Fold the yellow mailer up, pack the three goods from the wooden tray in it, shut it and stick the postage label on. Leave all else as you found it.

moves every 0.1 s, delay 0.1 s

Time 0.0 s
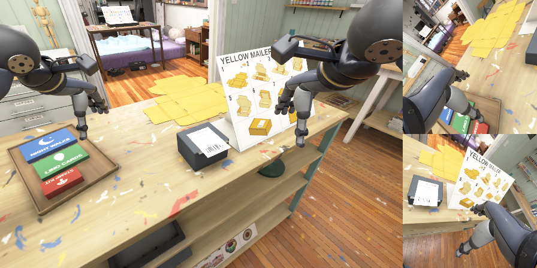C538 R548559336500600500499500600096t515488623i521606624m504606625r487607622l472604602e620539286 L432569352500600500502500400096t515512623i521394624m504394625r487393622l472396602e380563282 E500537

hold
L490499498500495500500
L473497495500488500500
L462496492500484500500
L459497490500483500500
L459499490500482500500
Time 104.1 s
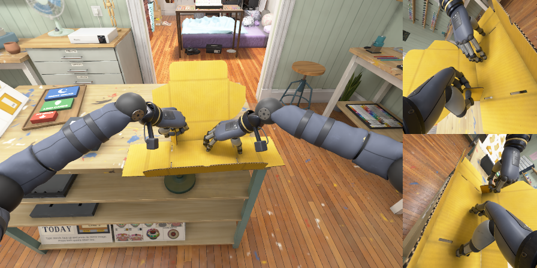C542 R520624367500598520401497513096t515489623i521600626m503606625r487606622l472604602e603575306 L477614372487592536411505454000t516459604i519445607m506455562r490457556l478458551e401584298 E499542

L506521490507490504500t506480487i505520483
Ri503496501 L503518496503495502500
Rt503504501 L500516502
Rt503503501 L499516504
L498515504
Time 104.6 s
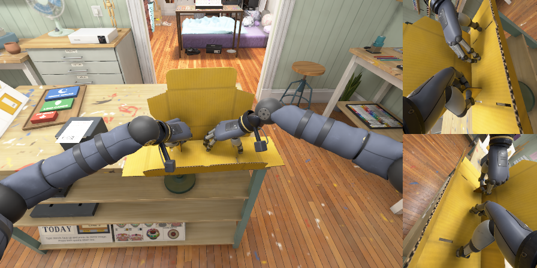C542 R520624367500598520401497513096t515489622i521600626m503606625r487606622l472604602e603575306 L480619368479588543417507444000t517459604i519445607m506455562r490457556l478458551e402590296 E499542

Lt505480488
Ri503496501 Lt504480487i504520485
Rt503504501
Ri503496501
Rt504504501
Ri504495501
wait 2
R500516501e497498502 L499509504
R500511500i504494502 L499505503
R501510497498501496500i504493502 L500504502498501501500
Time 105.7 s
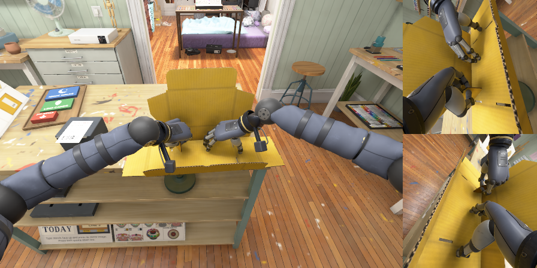C542 R520624367500598520401498513096t515489622i521600625m503606625r487606622l472604602e603574306 L480619368479588542417507444000t517459603i519444607m506455562r490457556l478458551e402590296 E499542

R501510493498503496500 L500504500499502501500
R501511490499504497500 L500504499499504501500
R502511489499503497500t502501500 L501505498499504500500
R502510492498502497500t502501500
R502510495
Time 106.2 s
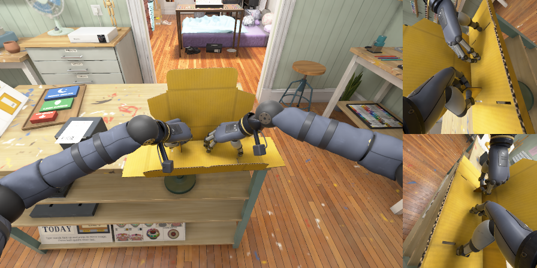C542 R520624363502598520402498518096t515491623i520600626m503606625r487606622l472604602e605573303 L480619367480588542415506448000t517459604i519444608m506455562r490457556l478458551e401589295 E499542

hold
hold
R502516497 L501510500
R502521497 L501514500
R502522497 L501515499499501501500
L502515500
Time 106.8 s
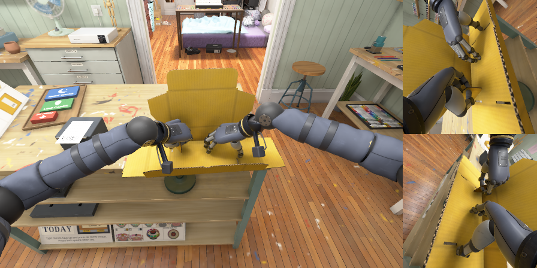C542 R520624364502598520402498520096t515491622i520600626m503606625r487606622l472604602e605574304 L480620367480588543415507448000t517458604i519444608m506455562r490457556l478458551e401590295 E499542

Rt504501500i506493501
hold
hold
Ri507492502
Ri507491503
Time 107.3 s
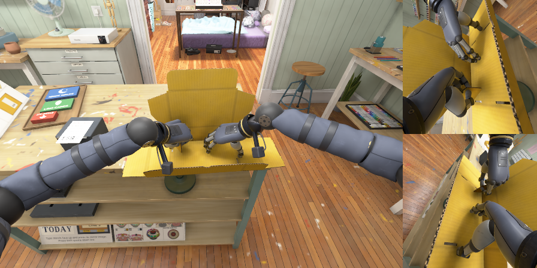C542 R520624364502598521402498520096t515491622i520600625m503606625r487606622l472604602e605574304 L480620367480588544415507448000t516459603i519444607m506455562r490457556l478458551e401590295 E499542

Ri507490503
Ri507491502
hold
Ri507492502
Ri507492502
hold
Ri507493501
Ri508493501
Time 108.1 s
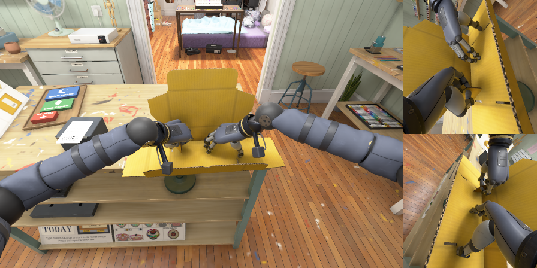C542 R520624364502598521402498520096t515491622i520600626m503606625r487606622l472604602e605574304 L480620367480588544415507448000t516459603i519444607m506455562r490457556l478458551e401590295 E499542

hold
hold
hold
Ri507492502
Ri507491502
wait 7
Ri508491502
hold
hold
hold
hold
R508511502496495497500
R515500506494493497500
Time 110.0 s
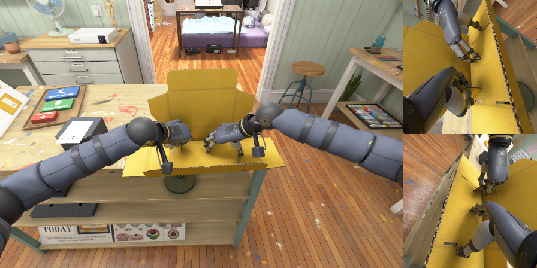C542 R520624364502598521402498520096t515491622i521600626m503606625r487606622l472604602e606574304 L480620367480588544415507448000t516459603i519444607m506455562r490457556l478458551e401590295 E499542

R522488510495495498500
R527479511496500500500t498497501i501491502
R530480507496508502500t497496501i496508499
R531487503496514503500i495513497e521489485
R530493500497518504500i494512497
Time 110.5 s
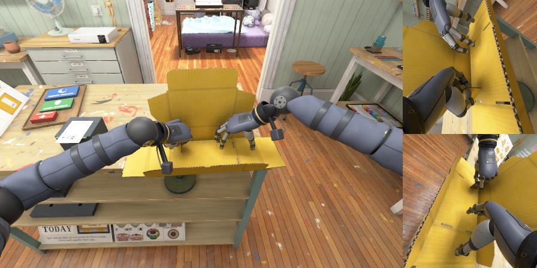C542 R531617366502599513402499519096t517489623i528594628m503606625r487606622l472604602e609571301 L481620367481588544415507448000t516459603i519444607m506455562r490457556l478458551e401590294 E499542

R529496499498519504500i496506498
R528497499498518503500
R528497499497518503500
R528497499497519503500
R527497499498519503500
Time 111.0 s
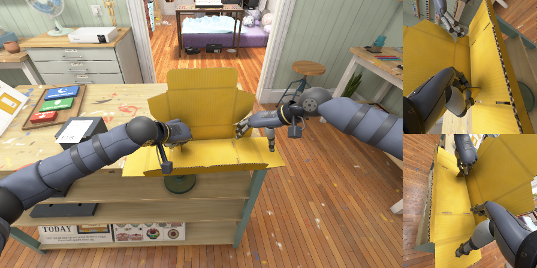C542 R547613365499600508414495551096t516488623i521605624m503606625r487606622l472604602e621567291 L480619367481588544415507448000t516459603i519444607m506455562r490457556l478458551e401590294 E499542

R523498501498518503500
R518500504498518503500
R512503507499518502500
R508505510499519501500
R503506512499519501500
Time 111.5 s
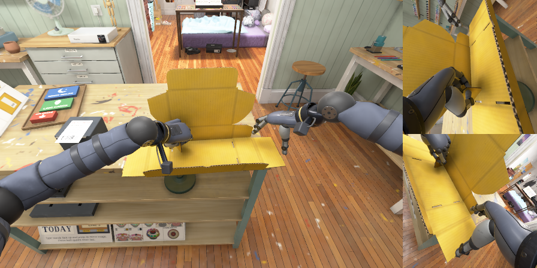C542 R557611365496600507437492577096t516488623i521606624m503606625r487606622l472604602e627566284 L480619367481588544415507448000t516459603i519444607m506455562r490457556l478458551e401590295 E499542

R500506514499519501500e494498509
R498507515500519500500
R497507516500519500500
R496508516500519500500
R494508515500518500500
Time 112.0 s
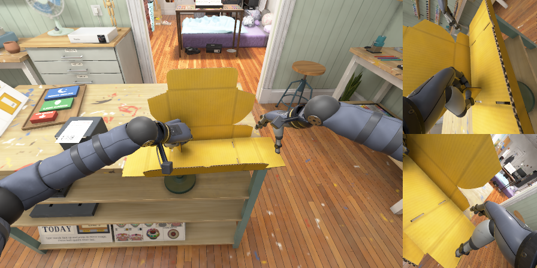C542 R557614372497600507468492594096t515488623i521606624m503606625r487606622l472604602e623566288 L480619367481588544415507448000t516459603i519444607m506455562r490457556l478458551e401590295 E499542

R483507508500511499500
R474506500
R475504492
R482503486
R485503483
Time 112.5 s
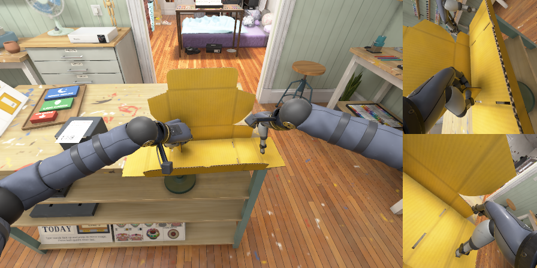C542 R548616373499600508485492598096t515488623i521606624m503606625r487606622l472604602e617569295 L481619367481588544415507448000t516459603i519444607m506455562r490457556l478458551e401590294 E499542

R484503484
R478502490e492500508
R472502496e485501514
R468502499e481502517
R464502498e478503518
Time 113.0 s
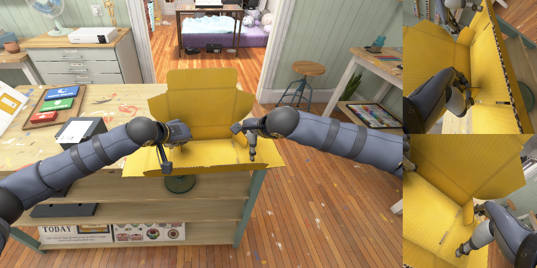C542 R538616366499600508486492599096t515488623i518606624m503606625r487606622l472604602e613570298 L480619367480588544415507448000t516459603i519444607m506455562r490457556l478458551e401590294 E499542

R463502499i504499501m501500500e477502518
R463502498m501500500
R483503497i509499501 L502513497
R506504498i511499501
R523504498i512499502
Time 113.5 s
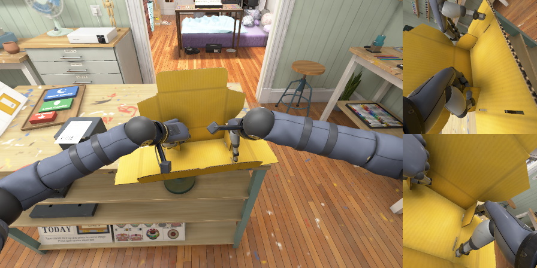C542 R527617365498600508489492599096t515488623i513606623m502607625r487606622l472604602e605571304 L479620367480588543415506447000t518461604i519444608m506455562r490457556l478458551e400590294 E499542

R534504499500496499500i509498501 L507513497
R545502501507498501500i505499501
R550500501514499502500i499500500e538499459 L503511500
R540499498514500501500i496501500e532497463
R524500496509500501500e519499475
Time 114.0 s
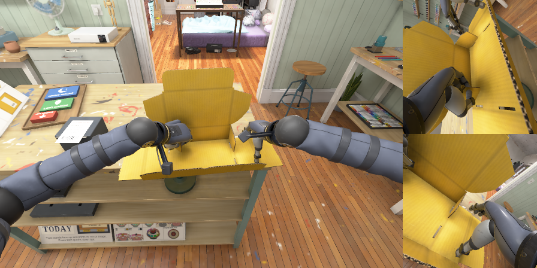C542 R546617365497598519485481597096t515488623i525605624m504607625r487606622l472604602e621571290 L480620367480588543415507448000t518459603i519444607m506455562r490457556l478458551e401590294 E499542

R510501498504500501500
hold
R499502502
hold
R501502500501500500500
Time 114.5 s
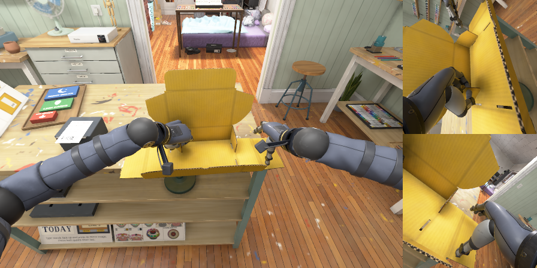C542 R552616364495596527485472595096t515488623i522606624m504607625r487606622l472604602e626571284 L481620367480588543415507448000t518459603i519445607m506455562r490457556l478458551e401590294 E499542

R505502487505500501500
R508501475509500501500
R506500475510500501500 L500511500
R500501482508500501500
R492502489506500501500
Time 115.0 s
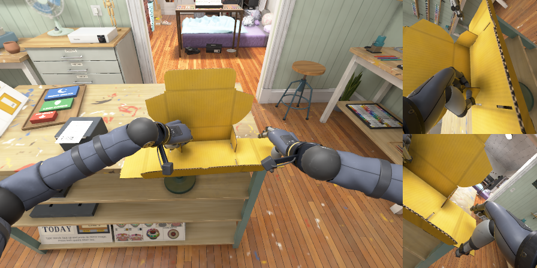C542 R554616356494592538486462591096t515488623i522606624m504607625r487606622l472604602e630572275 L480620367480588543415506448000t518459603i519445607m506455562r490457556l478458551e401590294 E499542

R487502494505500501500
R483502498505500501500
R482502501504500501500
R486502507503500501500
R492501513
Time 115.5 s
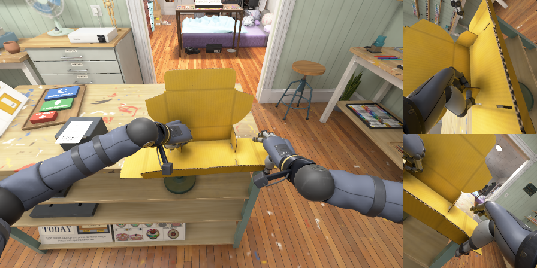C542 R547616352492588547486452587096t515488623i522606624m504607625r487606622l472604602e629577277 L480620367480588543415507448000t518459603i519445607m506455562r490457556l478458551e401590294 E499542

R495501520e492500513
R495501526e490499516
R494502525498500499500
R491504521495500499500
R485506517490500499500
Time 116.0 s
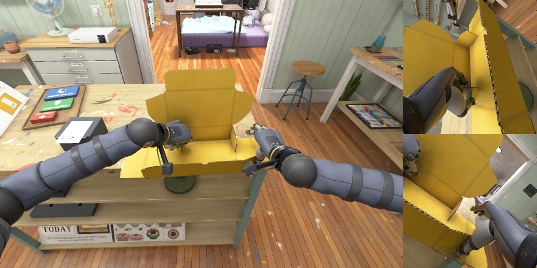C542 R543616362493588547487452587096t515487623i522606624m504607625r487606622l472604602e624578284 L480620367480588543415507448000t518459603i519444607m506455562r490457556l478458551e401590294 E499542

R479507513484500498500
R477508508482500497500
R477508505481500497500
R476507501483500497500e475491526
R471506497485499498500
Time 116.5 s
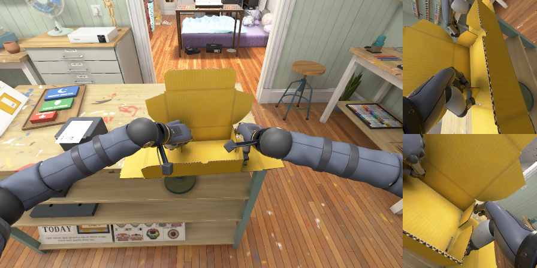C542 R534620366497597522486478596096t515488623i519606624m504607625r487606622l472604602e613576297 L480620367480588543415506448000t518459603i519444607m506455562r490457556l478458551e401590294 E499542

R464508492488498498500i503499501
R461510489491497498500i506497502
R467511490493495498500i509495503 L504512497
R478511493i512494503
R498509499498494497500t503500500i512493503 Lt502479487i505520484
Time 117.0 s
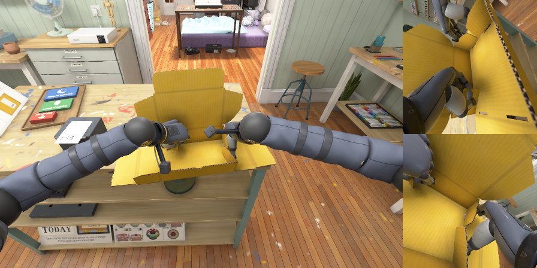C542 R523619364496600507490493599096t513488623i512610622m501607625r487606622l472604602e602574305 L478621367479588543415506447000t520459603i519446608m506455562r490457556l478458551e400590294 E499542

R527497508502498497500t500502501i503498501m500498500r500499500l500499501 L500500502t502480487i504518487
R536493505504498499500i499501500m500498500e526491483 L503498499
R524495502504498500500 Lt503480486i505519486
R509499501i498500500 Lt503480485i505520485
R499501500500500500500 Li505520484
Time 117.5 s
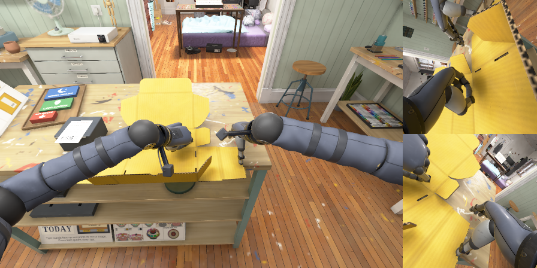C542 R531620364498600509484491598096t515490624i522604625m504605625r487605622l472603603e609573301 L480623366480588542414505449000t519456604i519447607m506455562r490457556l478458551e401591294 E499542

Li505519485l500500499
Lt502485488i504515488m500499498r499499498l500499498
R501499499t500502500i500499500m500498500r500498500 Lt501489492i503511492m500499497
R511495499504499501500t500505501m500499500r500497500l500499501 L501499498t500494495i502507495r500499498l500499498
R525490499509497501500t500503500i500499500m500499500r500498500l500499500 L501497497t500499498i501502498m500499498r500499498l499499498
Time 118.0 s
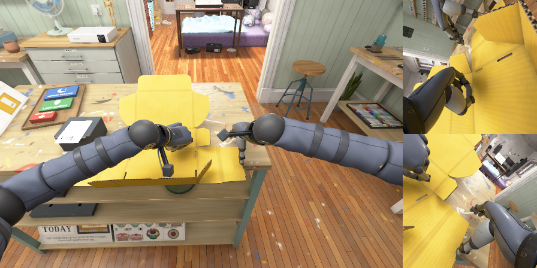C542 R531620364498600509484491598096t515491624i521603625m504604625r487605622l472603603e609573300 L481623366480588542414505449000t519456604i519448607m506454561r490456554l478457549e401591294 E499542

R530490497510496501500t500504501i500497501m500499500r500496500l500497502 L501497497501501500500t499504500i500497500l500500499
R526492494509497501500t500511502i500493502m500496501r500495500l500496502 L501498498m500501503r500500502l501501502
R520496492508497501500t500502500i500495500m500495500 L500500499m500502506r500501504l502502504
R518498491507497501500t500501499m500495500r500496500l500497501 Lt501495497i501506497m500502507r500502505l501502505
R518499489507497501500t500499499i500499499m500496500r500496500 Lt500504502i499497502m500501508r500502506l501502506
